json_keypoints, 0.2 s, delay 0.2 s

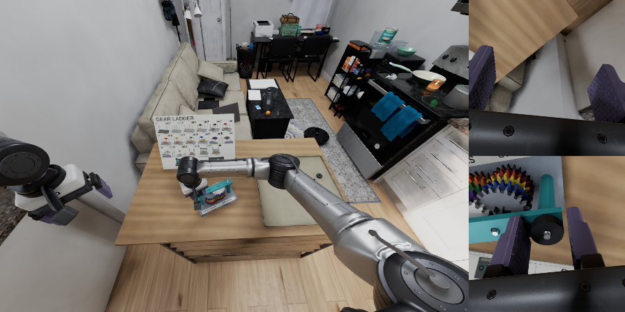R 560 -128 132, 0 0 -100, 20 98 0, 39. L 585 137 376, 0 0 -100, 0 100 0, 94. Base. Head -40 50. Camera 219 -49 751, 49 -41 -77, -64 -77 0
{"right": {"points": [559.3, -127.4, 252.4, 553.7, -156.6, 132.4, 565.3, -98.7, 132.3]}, "left": {"points": [585.1, 136.9, 495.6, 585.0, 193.9, 375.6, 585.1, 79.9, 375.6]}, "base": [0.0, 0.0, 0.000], "head": [-0.697, 0.872]}

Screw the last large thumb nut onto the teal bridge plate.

{"right": {"points": [553.7, -135.3, 286.1, 547.6, -170.9, 166.2, 560.7, -100.0, 166.1]}, "head": [-0.696, 0.872]}
